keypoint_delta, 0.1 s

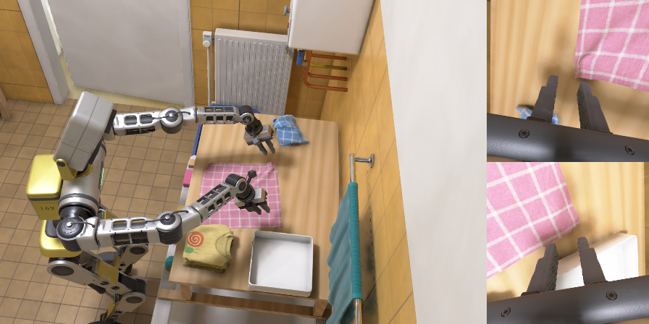R 138 1562 1016, 52 85 4, 85 -51 -10, 26. L 170 1562 1311, 50 86 -15, -85 51 10, 26. Base. Camera 2484, 3 78 62, 100 -4 0

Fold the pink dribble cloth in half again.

R488476495474509500479518500 L489476510475508506479517506 B500500500
